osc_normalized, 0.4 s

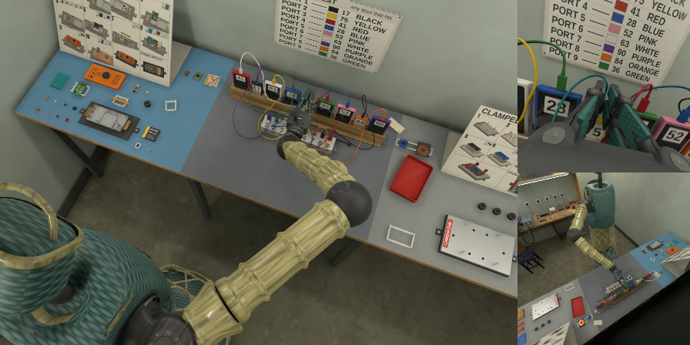R 996 -120 968, 99 16 1, 16 -99 0, 8. Base. Camera 183 -372 2242, 33 19 -93, 51 -86 0

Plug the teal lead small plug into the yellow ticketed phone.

[-0.001, -0.003, -0.076, -0.008, 0.037, 0.000, 1.00, 0.000, 0.000, 0.000]
